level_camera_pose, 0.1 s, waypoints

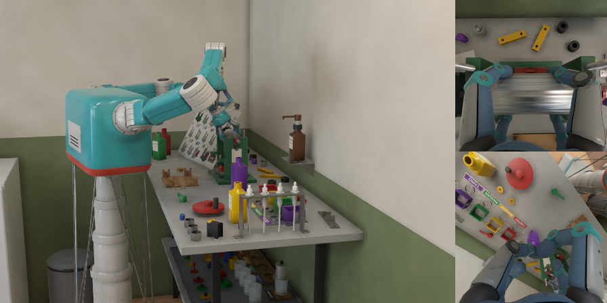R -45 299 2132, -1 100 0, -22 0 97, 37, tips 0 11 109, 19 0 91, 0 61 124, -19 0 91. L 19 467 2512, 49 87 10, 75 -35 -56, 74, tips 0 45 123, 44 0 123, 0 -42 123, -42 0 123. Base. Camera 646, 0 21 98, 100 0 0
R489575783499600500478500597037t500500500i500500500m500500500r500500500 L505617878549587510575465444074t500500500i500500500m500500500r500500500 B500500500

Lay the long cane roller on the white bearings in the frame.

R488575783499600501478499597037m500501501r501500501 L504623878549587511575465444058t500484497i466496489m501532490r532496489
